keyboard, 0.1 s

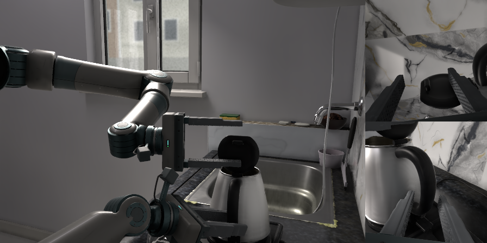R 111 353 689, 82 31 49, 47 13 -87, 44. L 120 184 734, 99 1 -11, -1 100 -4, 80. Camera 463, 0 18 98, 100 0 0

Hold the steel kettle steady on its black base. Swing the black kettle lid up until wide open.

R> a9 r3 s5 L> a11 r1 s3
